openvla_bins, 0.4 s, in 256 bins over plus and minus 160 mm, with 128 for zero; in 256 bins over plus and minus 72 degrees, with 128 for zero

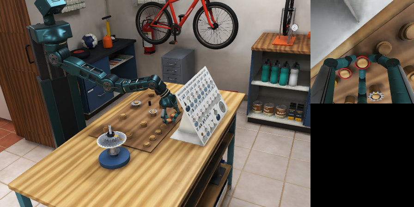R 78 91 1650, 7 89 45, -99 2 12, 37, tips 0 -26 152, 23 13 152, -23 13 152. Base. Camera 849, -7 -89 -45

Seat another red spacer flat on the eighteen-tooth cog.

125 116 119 128 128 128 38 128 128 128 128 128 128 128 128 128 128 128 128
